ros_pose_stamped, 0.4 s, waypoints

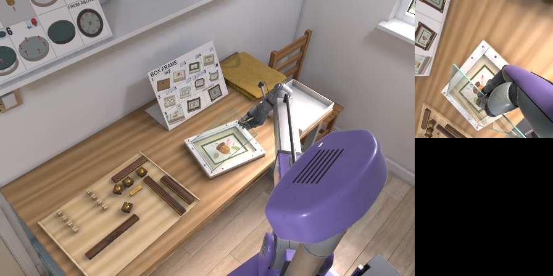R 701 -382 148, 16 94 -30, 20 -33 -92, 0, tips 15 42 122, 21 54 121, 4 52 123, -13 48 119, -28 50 106. Base. Camera -173 553 1390, 52 -44 -73, -60 -80 6
pose: {position: {x: 0.7011, y: -0.3823, z: 0.1485}, orientation: {x: -0.807, y: -0.032, z: -0.125, w: 0.576}}
gripper: {position: 0.0000}
thumb: {thumb_x: 0.0152, thumb_y: 0.0424, thumb_z: 0.1220}
index: {index_x: 0.0206, index_y: 0.0543, index_z: 0.1209}
middle: {middle_x: 0.0041, middle_y: 0.0518, middle_z: 0.1229}
ring: {ring_x: -0.0125, ring_y: 0.0479, ring_z: 0.1189}
little: {little_x: -0.0281, little_y: 0.0500, little_z: 0.1062}
base: {forward: 0.0000, left: 0.0000, turn_left: 0.000}

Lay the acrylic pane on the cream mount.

pose: {position: {x: 0.6994, y: -0.3906, z: 0.1398}, orientation: {x: -0.838, y: -0.020, z: -0.105, w: 0.535}}
gripper: {position: 0.0002}
thumb: {thumb_x: 0.0152, thumb_y: 0.0524, thumb_z: 0.1180}
index: {index_x: 0.0206, index_y: 0.0493, index_z: 0.1189}
middle: {middle_x: 0.0041, middle_y: 0.0499, middle_z: 0.1219}
ring: {ring_x: -0.0126, ring_y: 0.0470, ring_z: 0.1190}
little: {little_x: -0.0280, little_y: 0.0498, little_z: 0.1066}
base: {forward: -0.0001, left: 0.0003, turn_left: 0.000}
